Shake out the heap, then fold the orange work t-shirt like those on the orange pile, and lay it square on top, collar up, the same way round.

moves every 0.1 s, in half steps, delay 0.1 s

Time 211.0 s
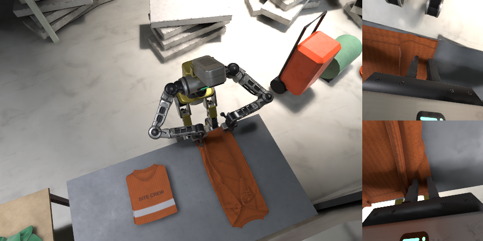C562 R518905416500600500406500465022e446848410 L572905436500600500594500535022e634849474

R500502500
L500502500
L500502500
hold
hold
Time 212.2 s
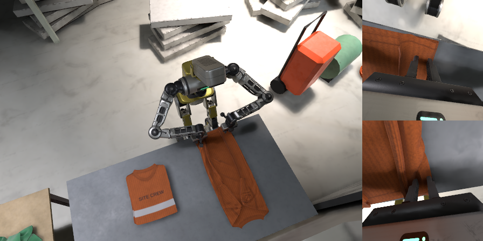C562 R518906416500600500406500465022e446848410 L572906436500600500594500535022e634850474

R500504500 L500504500
R500504500 L500504500499502497500
R500504500 L500506500
R498506499502500501500 L500506500500500500500
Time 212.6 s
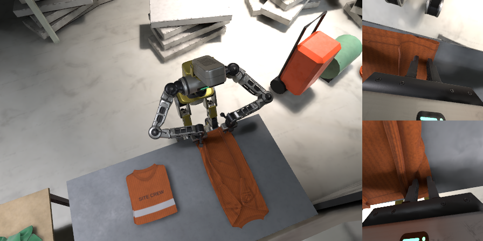C562 R518906416500600499406500465022e446848410 L572906436501600500594500534022e633850473

R500500500500500500500 L500500500500500500500
R500500500500500500500
hold
hold
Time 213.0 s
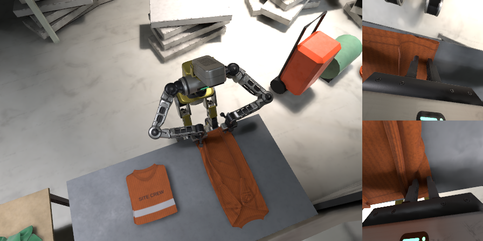C562 R518906416500600500406500465022e446848410 L572906436501600500594500534022e634850473

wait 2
R499500502 L499502504
R498500506 L498502506
R497502509 L497502509502498501500
R493502512 L495502513
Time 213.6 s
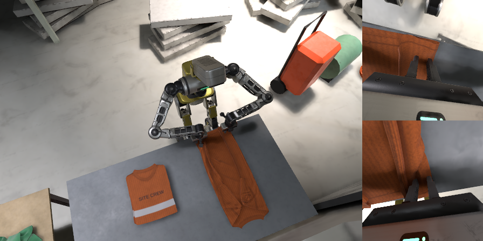C562 R518906417500600500406500465022e446848410 L572906437501600500594500535022e634850474

R493502512 L494502515
R495502513 L497502514
R495502513 L497502514
R495502513502500501500 L495502513
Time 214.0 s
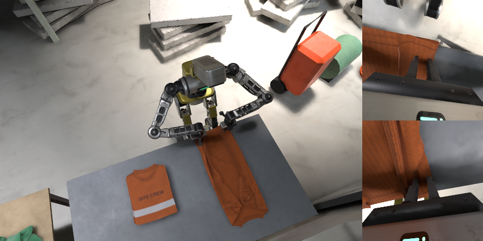C562 R517906419500600500406500465022e445849411 L571906440500600500594500535022e634850474

R493502512 L495502513
R493502512 L495502513
R495502513 L495502513501500503500
R495502513 L495502513
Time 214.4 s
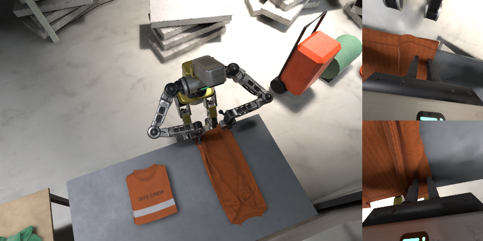C562 R516906422500600500406500465022e444849411 L570906442500600500594500535022e634851475

R497502509 L496502511
R497502508 L497502508
hold
hold
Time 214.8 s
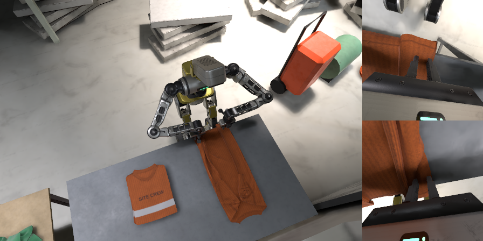C562 R515906424500600500406500465022e444849411 L569906444499600500594501535022e634851476

hold
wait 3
R499490502 L500492500
R499478502499498502500 L501478503
R500464500 L501464503499500497500
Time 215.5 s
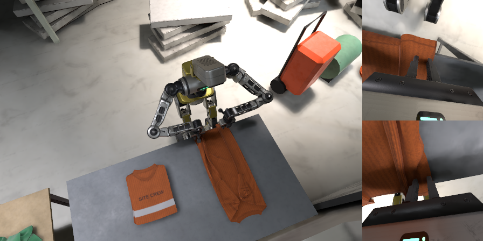C562 R515904424500600500406500465022e444848411 L569904445499600501594501535022e635850475

R499456502 L500456500
R499460502 L498460499
R500470500 L500470500
L500484500
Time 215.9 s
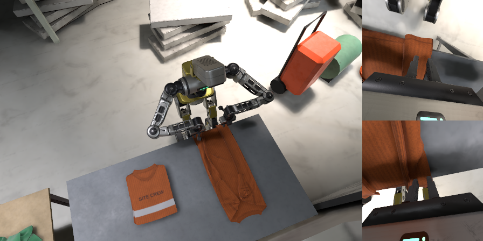C562 R515896425499600500406499465022e445845409 L569896445500600500594500535022e635847474

R500496500 L500496500
hold
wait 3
B498500500
B490500500
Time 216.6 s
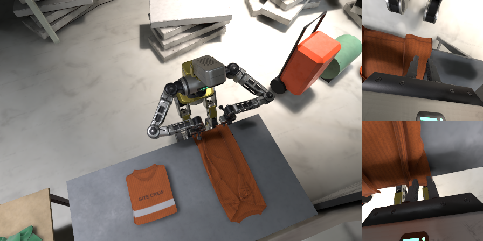C562 R515895425499600500407499465022e445844409 L569895445500600500594500535022e635847473

B477500500
B464500500
B453500499
B445500499
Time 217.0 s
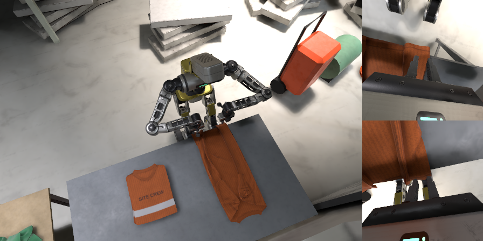C562 R511895435499600500406499465022e440844423 L565895456500600500594500535022e630847487

B440500499
B439500500
B440500500
B445500500
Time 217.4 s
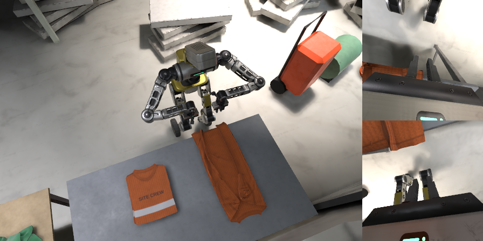C562 R503895457499600500406499465022e432844442 L557895477500600500594500535022e623847506

B453500499
B463500499
B475500500
B488500500
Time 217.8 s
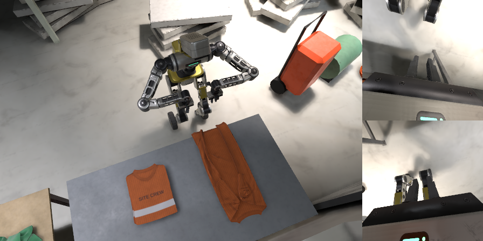C562 R494895479499600500406499465022e424844464 L549895499500600500594500535022e614847528

hold
hold
hold
hold
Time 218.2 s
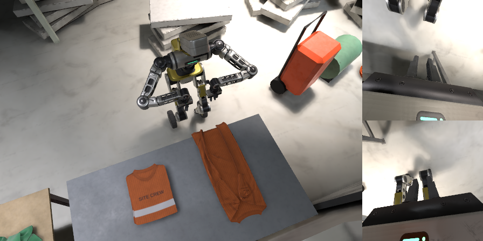C562 R494895480499600500406499465022e424844465 L548895500500600500594500535022e614847528

hold
R502502494498504495540 L501502498497498501540
R506504489496510488540 L501504498497498503540
R510506484494516481532 L499504496494496506539
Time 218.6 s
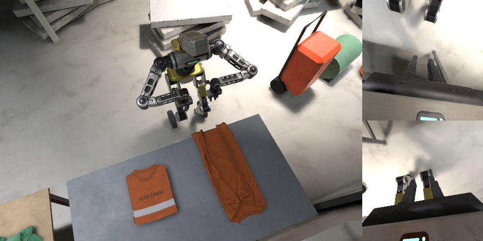C562 R495896479504600498405503468062e422845466 L548896500499600499593501536058e615847529

R512508479492518476500 L500506494491494507500
R512510479491520473500 L500506494491494507500
R513510477491520473500 L502506494491494507500
R513508477491520473500 L500506494490494509500
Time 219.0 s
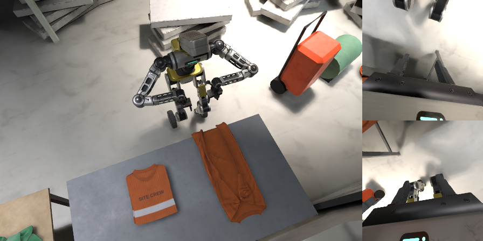C562 R497898474522597490404520482066e414846471 L548897498494599492591509540067e617848533

R513508477491522473500 L500508494490494509500
R513508477491522473500 L500508494493494508500
R511508476493520474500 L502506494493494508500
R511508476493520474500 L502506494491494507500
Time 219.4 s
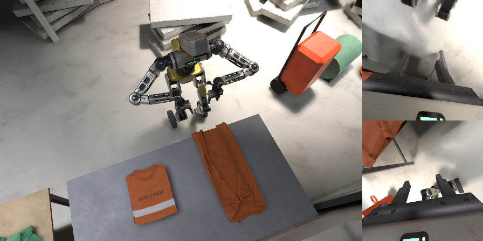C562 R500899470536591480407536494066e409848475 L548898497488598486589517543067e619849537

R511506476491522473500 L502506494491494507500
R511506476491522473500 L500506494491494507500
R510506474491520473500 L500506494491494507500
R511506474491520473500 L501506492490494509500
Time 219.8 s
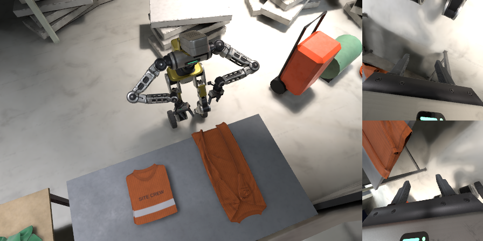C562 R503901463551579466418556506066e402851482 L549900496483596478585526545067e621850543

R509506476491520473500 L503508492490494509500
R509506476491522473500 L502506494491494507500
R507504475491522473500 L500506494491494507500
R508504477491520473500 L500506494491494507500
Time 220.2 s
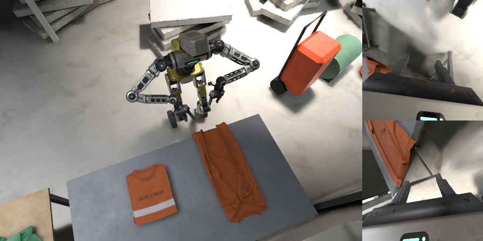C562 R505902458559565452433572514066e400856486 L549901494478593470581534547067e622852548

R507504475490520475500 L502506494491494507500
R507504475490522475500 L502506494491494507500
R509504476491522473500 L500506494492494510500
R506504477491520473500 L501504492492494510500
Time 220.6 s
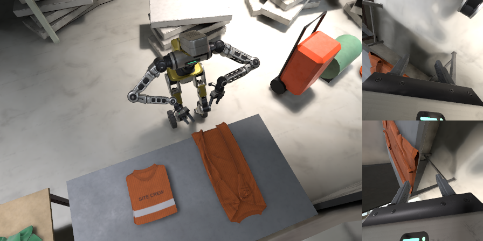C562 R506903453562549439451585518066e401864492 L549903493474589463577542548067e623852553

R504504476491520473500 L503506492491492507500
R504504476491522473500 L502506494491492507500
R504504476491522473500 L502506494491494507500
R504504476491520473500 L503506492491494507500
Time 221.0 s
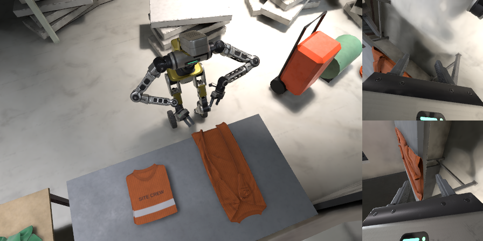C562 R507904447559532426472594518066e405873499 L550904491471585456571550549067e624853558

R504504476490520475500 L502506494491494507500
R502504482492518480500 L501504496494496506500
R502502488495512485500 L501502496494496504500
R500500494496506492500 L501502498497498503500
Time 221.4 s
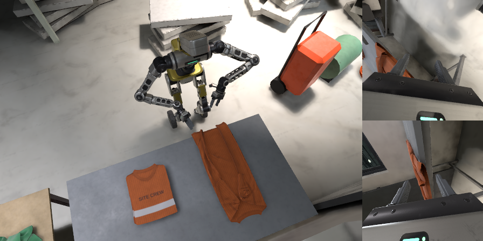C562 R508905443554518418490598515066e410881505 L550905490469581450567556549067e624854561

R501500498
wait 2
R500500500
L494500500499502502500
L482500502500506506500
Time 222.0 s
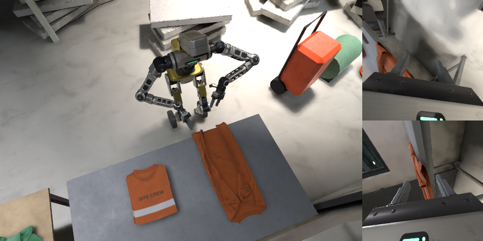C562 R508905443553517417491598515066e410882505 L550905490468580450567557549067e624854562

L464498504500514513500
L446494508499520521500
L431488509496524528500e490520498
L421480507491526535500e487530502
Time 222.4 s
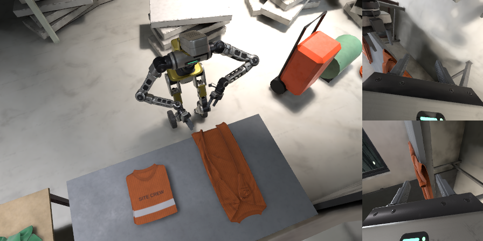C562 R508905443553517417491598515066e410882505 L541904491453575454564565540067e623857561

L415466501487524542500e485532501
L417450495480518548500e482534502
L427438484474510552500e479536505
L443428471469500555500e476540506
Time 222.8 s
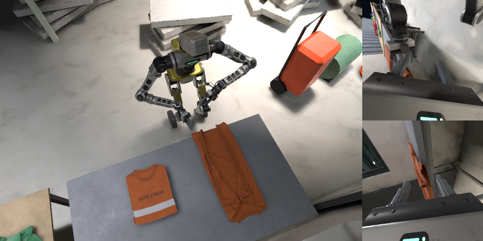C562 R508905443553517417491598515066e410882505 L524897491428554457548584525067e620862561

L465424455467488554500e473542509
L494428440467474550500e470542512
L524442428469458544500e469542516
L553462424476446536500e468542518
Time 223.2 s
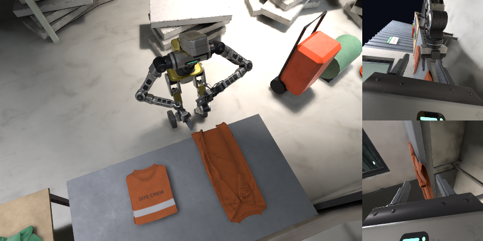C562 R508905443553517417491598515066e410882505 L517879480421505439506600502067e613874563

Re500498494 L575488427486438527500e466540522
L592518434496432516500e464536523
L600542447504430506500e464534523
L601562462513434500500e466530522
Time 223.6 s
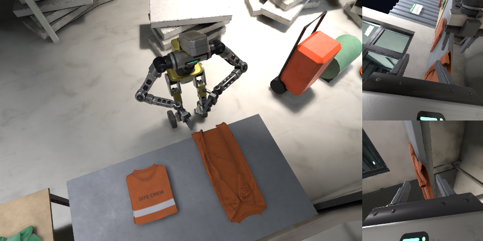C562 R508905443553517417491598515066e410881505 L535879465459488410490599492067e605881568

L595576479521440495500e469526521
L582578496526450493500e472522519
L567574508526458493500e477518517
L552564510524468494500e480514514
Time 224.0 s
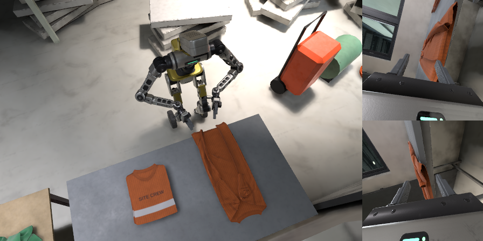C562 R508905443553517417491598515066e410881505 L554895461499505400495600505067e599886572

L536550511519478494500e484510509
L522532510514486497500e492506505
Le495502502
hold
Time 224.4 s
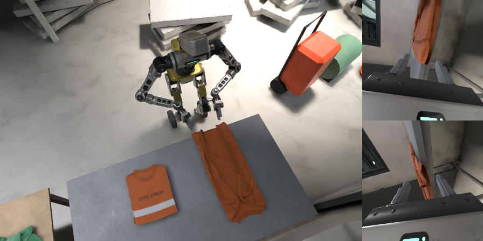C562 R508905443553517417491598515066e410881505 L561905463514517403497598517067e597888574

L500500500
hold
R500500500500500500509 L500500500500500500508
R501502496 L500502494
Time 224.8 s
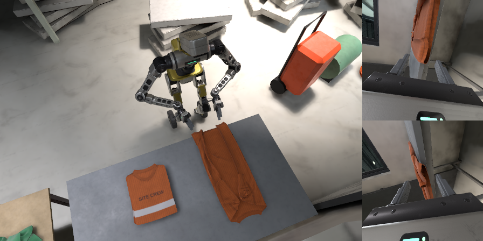C562 R508905443553517417491598515068e410881505 L561905463515517403497598517069e597888574

R503506491 L502504488
R508510484 L505508481
R510512478 L505512474
R511508474 L505510470501500498500
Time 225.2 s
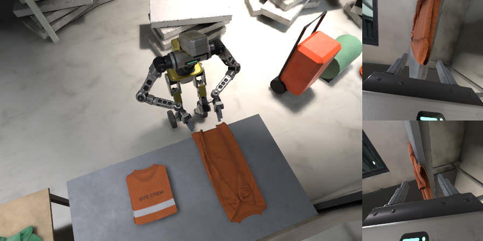C562 R510907440553517417491599514075e412882504 L562907459515517403497598517075e596888571

R513504471 L505504468
R513502471 L505502468
R515502471 L503500467
R513500475 L503500474
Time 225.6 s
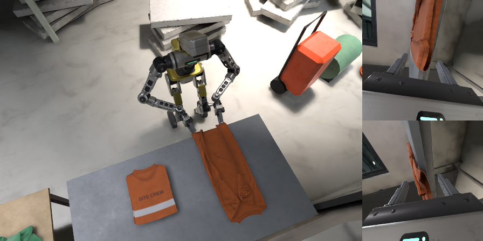C562 R513907433553517417491599514075e416883501 L563907452515517403498598517075e594889566

R511500483 L503500480
R505500491 L502500488
hold
hold
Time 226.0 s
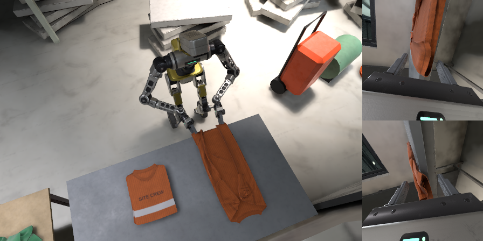C562 R514907431553517417491598514075e418884499 L564907449515517403498598517075e594889563

R501500498490502492500 L500500500487500500500
R501500498480502486500 L500500500474500497500
R499502502476500485500 L499502502470500495500
R499502502476500485500 L499502504474500497500
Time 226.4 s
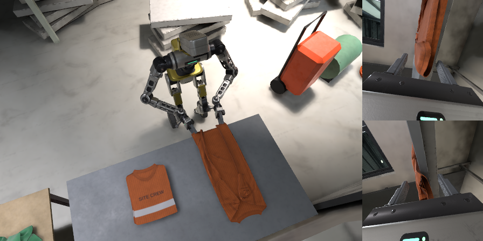C562 R514907431553503415499600502075e420887504 L564907449515502401500600502075e590892565

R499502502484500490500 L497502501484500498500
R501500503
hold
hold
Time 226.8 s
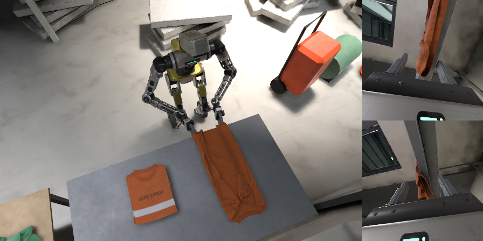C562 R514908431553495416503600496075e422888505 L563908449515495401501600495075e589892565

hold
hold
hold
R501500498
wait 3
R497500501500500500460 L499500502500500500460
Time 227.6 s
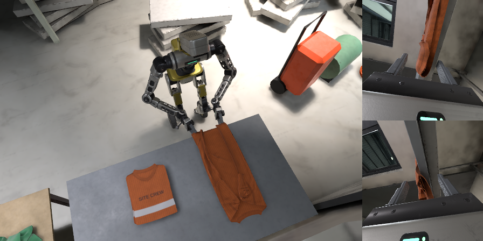C562 R514908431553495416503600496075e422888505 L563908449515495401501600495075e589892565

R497498501500500500460 L499500502500500500460
R499498502500500500460 L499500502500500500460
R500500500500498500465 L500498500500500500460
R500500500 L502498501500500500466
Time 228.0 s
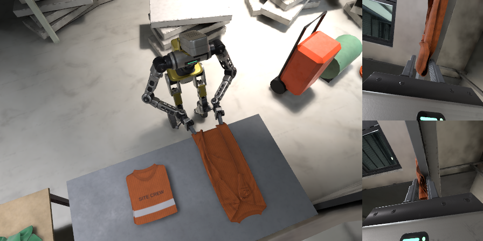C562 R514907431553495416503600496005e421888505 L563907450515495401501600495035e589892565

R499500502
L499502502
hold
R497500501
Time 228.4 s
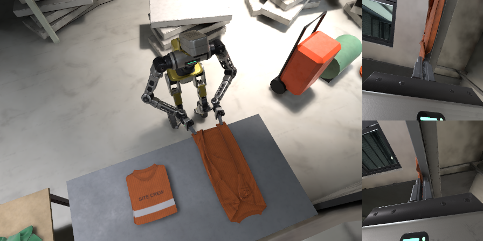C562 R514907431554495416503600496004e421888505 L563907450515495401501600495004e589892566

L500500500
hold
hold
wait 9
R499490504506500502500 L501492503506500502500
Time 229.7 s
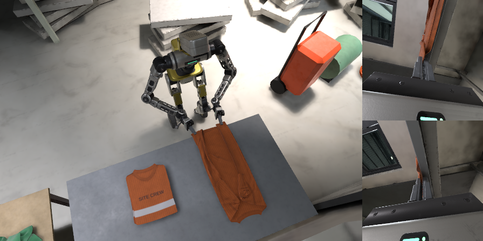C562 R514907431554495416503600496004e421888505 L563907450515495401501600495004e589892566

R495480507513500505500 L500482506511500504500
R494468511519502507500 L498468512519500507500
R493460512523502508500 L495460515523500508500
R495456515524500511500 L494456517524500509500
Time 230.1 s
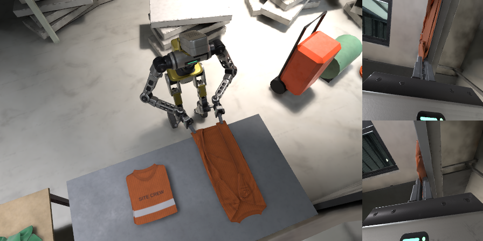C562 R513902433553506416499600507004e416885505 L563902452515506401497600506004e592891568

R495458515522498510500 L495456515524500509500
R495458515523500508500 L493458514523500508500
R495456515523500508500 L495458513521500508500
R495456515521500508500 L495456513521500508500e528478470
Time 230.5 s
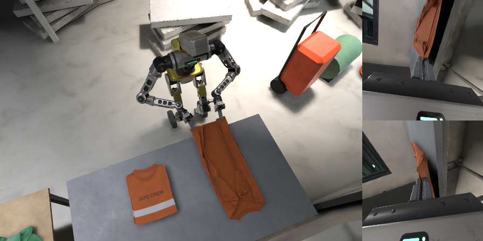C562 R511892436552524418492597524004e412878497 L562892455514524404491597523004e598887565

R495456513521500508500 L495454513520500509500
R495456513521500508500 L493456514521500508500
R495456515521500508500 L495456515521500508500
R494456517521500508500e509470458 L495454515521500508500
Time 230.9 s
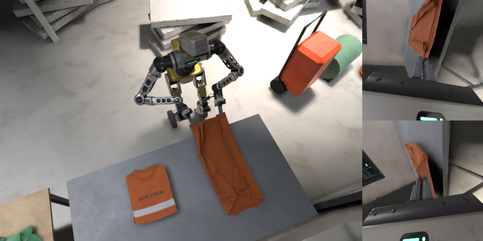C562 R510882439551539423487592538004e412872490 L561882458512539409485592537004e602883557

R494454517521500508500 L492456516521500508500
R494454517521500508500 L492456516521500508500
R494454517519500507500 L494454517518500509500
R494456517517500506500 L493454519516500508500
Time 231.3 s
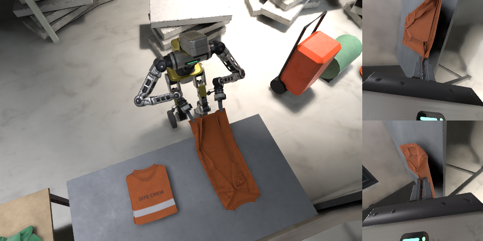C562 R509872443548553430482584551004e415867481 L559872462509553416480584551004e602880547

R495456519517500506500 L493454519517500506500
R495454519517500506500 L493454519517500506500
R492454521517500506500 L493456519517500506500
R492456523517500506500 L492456521515498505500e495464445
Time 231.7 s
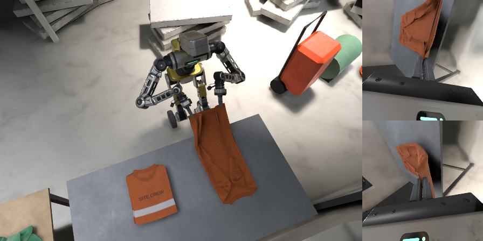C562 R508863447546562437478577560004e419863476 L558863466506562422477577560004e600877538

R492456523515500505500 L490456522515498505500e507448445
R492456523515500505500e524460468 L489456524517500506500e526426452
R491456524515500505500e515446469 L491456524515502505500e541406464
R490456526511500504500e508442473 L493456525511500504500e543404475
